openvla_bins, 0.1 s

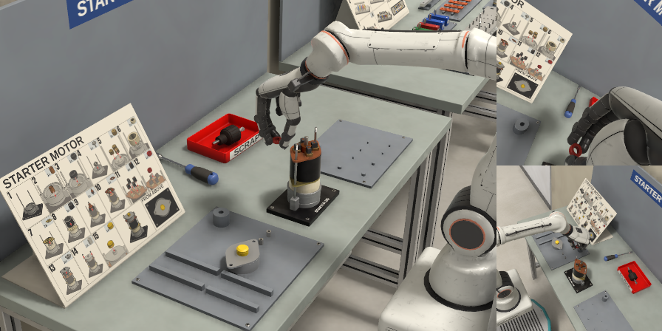R 69 -64 1825, 0 86 51, -73 -35 59, 14, tips 22 48 176, 33 84 178, 9 82 178, -15 61 80, -31 59 73. Base. Camera 1109, 0 -86 -51

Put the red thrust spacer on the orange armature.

140 123 136 129 119 123 1 128 128 128 128 128 128 128 128 128 128 128 128 128 128 128 128 128 128
